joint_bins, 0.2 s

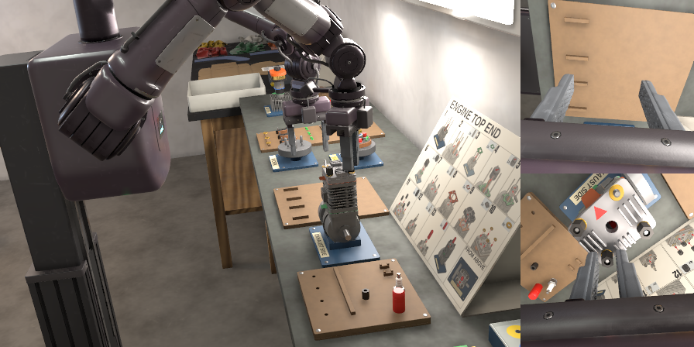R joints 133 3 -133 93 -48 41 -147, 498 -20 189, 0 0 -100, 57 82 0, 18. L joints 125 49 -131 112 -70 15 58, 454 255 129, 0 0 -100, 100 1 0, 69. Torso joints 752. Base. Camera 278 -1108 630, 3 93 -38, 99 -8 -11

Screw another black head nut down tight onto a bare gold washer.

128 127 128 127 128 128 127 0 128 128 128 128 128 128 128 161 128 128 128 128
